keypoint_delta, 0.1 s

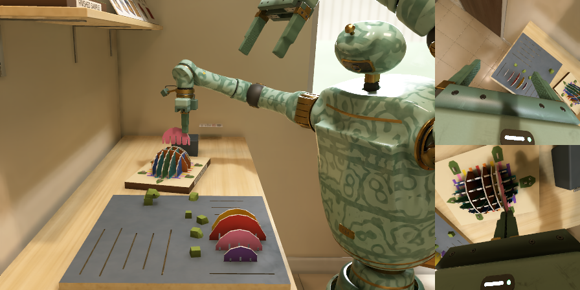R -114 330 1455, 0 100 -1, 19 1 98, 2. L 81 17 751, -48 85 -23, -43 0 90, 110. Base. Camera 490, 0 26 97, 100 -2 0

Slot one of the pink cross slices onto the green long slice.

R500501499501500505499500496 L500500500 B500500500
